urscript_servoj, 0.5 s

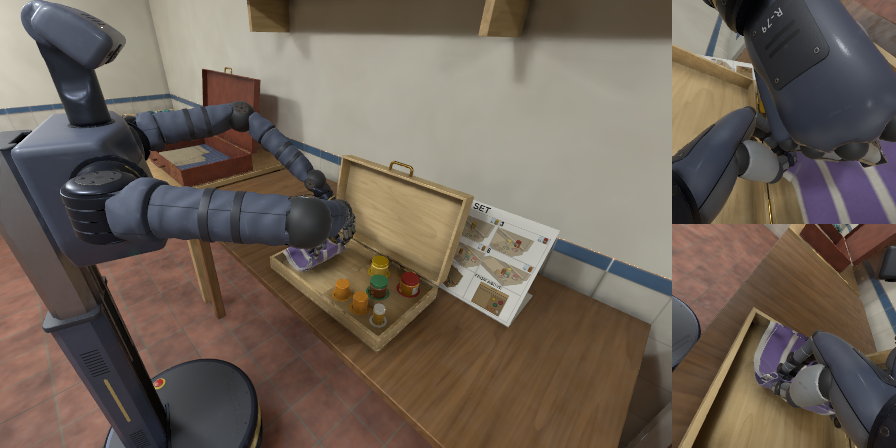R joints 87 30 -113 83 -52 44 112, 514 -57 100, -1 0 -100, -16 99 0, 1, tips 15 35 125, 21 51 126, 5 51 127, -12 47 122, -27 49 109. L joints 97 6 -133 70 -60 16 161, 624 -34 105, 12 6 -99, -43 90 0, 0, tips 20 -41 123, 20 -56 124, 6 -50 126, -13 -49 121, -27 -51 109. Torso joints 751. Base. Camera 194 -818 708, 40 76 -51, 89 -45 2
servoj([1.5129, 0.5161, -1.9780, 1.4470, -0.9004, 0.7689, 1.9475]) # right
rq_move(253) # right
set_thumb([0.015, 0.035, 0.125]) # right
set_index([0.021, 0.051, 0.126]) # right
set_middle([0.005, 0.051, 0.127]) # right
set_ring([-0.012, 0.047, 0.122]) # right
set_little([-0.027, 0.049, 0.109]) # right
servoj([1.6886, 0.1094, -2.3286, 1.2158, -1.0519, 0.2863, 2.8121]) # left
rq_move(255) # left
set_thumb([0.020, -0.041, 0.123]) # left
set_index([0.020, -0.056, 0.124]) # left
set_middle([0.006, -0.050, 0.126]) # left
set_ring([-0.013, -0.049, 0.121]) # left
set_little([-0.027, -0.051, 0.109]) # left
set_torso([0.751])
set_base([0.000, 0.000, 0.0000])

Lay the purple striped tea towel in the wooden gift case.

servoj([1.4218, 0.5529, -1.9542, 1.3476, -0.8819, 0.8039, 1.8029]) # right
rq_move(255) # right
set_thumb([0.019, 0.071, 0.108]) # right
set_index([0.019, 0.032, 0.117]) # right
set_middle([0.005, 0.039, 0.120]) # right
set_ring([-0.012, 0.046, 0.122]) # right
servoj([1.5344, -0.0071, -2.2768, 0.9856, -1.0344, 0.3221, 2.7364]) # left
set_thumb([0.019, -0.068, 0.109]) # left
set_index([0.020, -0.045, 0.119]) # left
set_middle([0.005, -0.039, 0.121]) # left
set_base([0.000, 0.000, 0.0001])
